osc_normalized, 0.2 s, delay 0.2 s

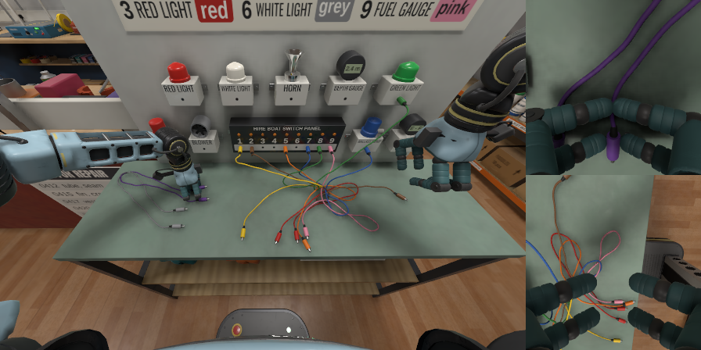R 374 -319 219, -1 0 -100, -100 -4 1, 25, tips 19 -21 109, 19 21 109, -19 21 109, -19 -20 109. L 508 243 -8, 0 1 -100, 96 29 0, 0, tips 19 6 109, 19 -8 109, -19 -14 109, -19 14 109. Base. Head 0 48. Camera 131 -1 503, 67 0 -74, 0 -100 0

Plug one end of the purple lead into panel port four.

[0.000, 0.000, 0.000, 0.000, 0.000, 0.000, 0.54, 0.000, 0.000, 0.000, 0.000, 0.000, 0.000, 0.000, 0.000, 0.000, 0.000, 0.000, 0.000, -0.001, -0.001, 0.022, 0.000, 0.000, 0.000, 1.00, 0.000, -0.006, -0.004, 0.000, 0.008, -0.007, 0.000, 0.008, -0.007, 0.000, -0.009, -0.006, 0.000, 0.000, 0.000, 0.000, 0.000]
